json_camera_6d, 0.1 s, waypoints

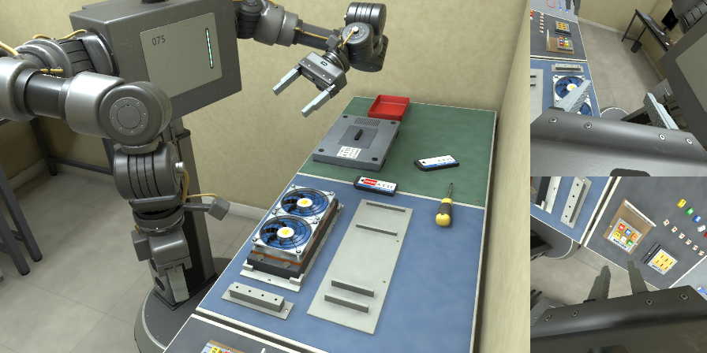R -136 169 692, 9 85 52, 36 47 -81, 31. L 63 -177 1019, -74 66 -12, -60 -58 55, 94. Base. Camera 717, -7 -84 -54
{"right": {"position": [-0.136, 0.169, 0.692], "rotation": [0.930, -0.258, 0.264, 0.359, 0.465, -0.809], "gripper": 0.031}, "left": {"position": [0.063, -0.177, 1.019], "rotation": [-0.295, -0.478, -0.827, -0.603, -0.578, 0.550], "gripper": 0.094}, "base": [0.000, 0.000, 0.000]}

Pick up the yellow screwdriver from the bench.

{"right": {"position": [-0.137, 0.169, 0.692], "rotation": [0.930, -0.253, 0.267, 0.358, 0.466, -0.809], "gripper": 0.031}, "left": {"position": [0.096, -0.163, 1.025], "rotation": [-0.314, -0.446, -0.838, -0.639, -0.554, 0.533], "gripper": 0.094}, "base": [-0.001, 0.000, 0.000]}
